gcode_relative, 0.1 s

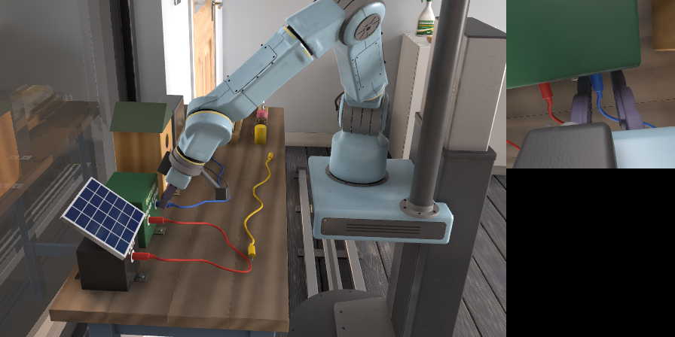R 498 360 57, 48 0 -88, 0 -100 0, 21. Base. Camera 287 1250 553, 4 -90 -43, -100 -5 2

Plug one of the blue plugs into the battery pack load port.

G91 G1 X-5.5 Y-0.6 Z7.1 A0.0 B0.0 C0.0 S26.2
